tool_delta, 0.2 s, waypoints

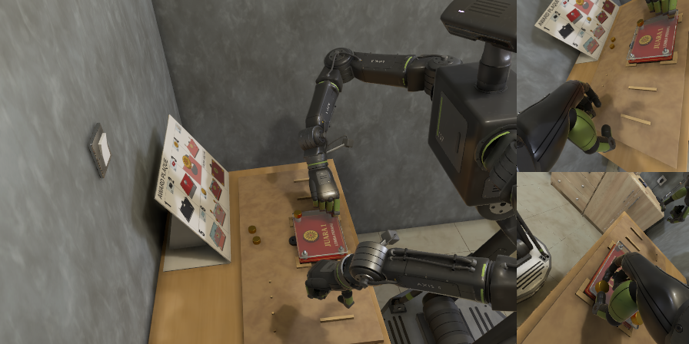R 102 948 1052, -1 100 0, 20 0 -98, 9, tips 17 30 106, 18 63 108, 6 45 62, -10 43 56, -22 42 51. L 61 862 679, 0 100 1, 73 1 -69, 21, tips 17 -21 107, 17 -72 108, 6 -44 74, -10 -40 67, -22 -39 60. Base. Camera 992, -7 59 80, 99 11 0

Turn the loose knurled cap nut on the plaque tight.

R500500500500500500491t500502499i500496499m500499501r500500500l501499501 L500500500500500500501t501500500m500500500r500500500l500500500 B500500500
